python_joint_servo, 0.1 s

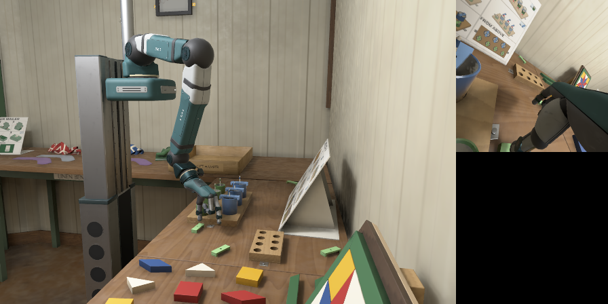R joints 40 91 115 -72 -1, 349 -227 47, 12 -12 -99, 76 -63 17, 56, tips 15 -2 124, 15 95 125, 6 44 74. Torso joints 977. Base. Camera 534 -1296 456, -11 98 -17, 99 11 0
arm.servo_j([0.706, 1.583, 2.002, -1.261, -0.016])
arm.gripper.move(0.056)
arm.move_thumb(0.015, -0.002, 0.124)
arm.move_index(0.015, 0.095, 0.125)
arm.move_middle(0.006, 0.044, 0.074)
torso.move(0.977)
base.move(0.000, 0.000, 0.000)

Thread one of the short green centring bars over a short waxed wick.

arm.servo_j([0.672, 1.644, 1.928, -1.310, -0.002])
arm.move_index(0.015, 0.096, 0.125)
